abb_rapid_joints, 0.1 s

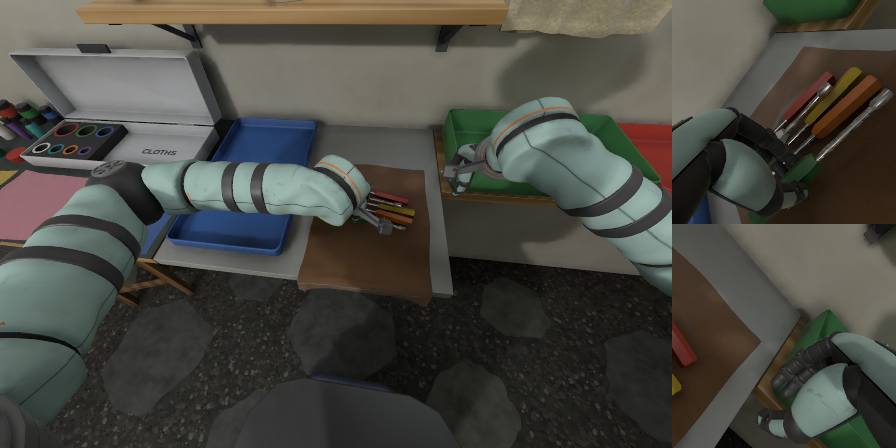R joints 66 50 -36 116 82 -117 98, 566 -157 92, 0 0 -100, 100 1 0, 20, tips 13 23 104, 18 56 105, 4 56 105. L joints 83 42 -67 117 74 -105 112, 512 25 39, 0 0 -100, -98 19 -1, 13, tips 12 -25 104, 18 -50 106, 3 -51 105. Torso joints 140. Base. Head 9 41. Camera 213 12 454, 54 11 -83, 14 -99 -4
T_ROB_R: MoveAbsJ [65.8,50.4,-35.7,115.8,81.7,-117.3,98.0], vmax, fine, tool0;
T_ROB_R: g_MoveTo 20.0;
T_ROB_R: Set_thumb [12.7,23.0,104.0];
T_ROB_R: Set_index [17.6,55.6,104.9];
T_ROB_R: Set_middle [3.6,55.7,104.7];
T_ROB_L: MoveAbsJ [82.8,42.4,-66.9,117.3,73.7,-104.6,112.3], vmax, fine, tool0;
T_ROB_L: g_MoveTo 12.6;
T_ROB_L: Set_thumb [12.0,-25.4,104.4];
T_ROB_L: Set_index [18.1,-50.1,105.8];
T_ROB_L: Set_middle [3.5,-51.1,105.1];
Set_torso [140.5];
Set_base [0.0,0.0,0.0];
Set_head [8.5,41.2];

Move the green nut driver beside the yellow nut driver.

T_ROB_R: g_MoveTo 20.3;
T_ROB_R: Set_thumb [12.7,23.1,104.0];
T_ROB_R: Set_index [18.0,55.7,104.8];
T_ROB_R: Set_middle [3.5,55.6,104.7];
T_ROB_L: MoveAbsJ [83.3,43.0,-66.1,117.6,74.1,-104.2,111.5], vmax, fine, tool0;
T_ROB_L: g_MoveTo 0.3;
T_ROB_L: Set_thumb [15.8,-54.4,91.4];
T_ROB_L: Set_index [16.3,-28.9,95.5];
T_ROB_L: Set_middle [4.3,-42.5,101.6];
Set_base [-0.1,0.0,0.0];
Set_head [8.4,41.2];
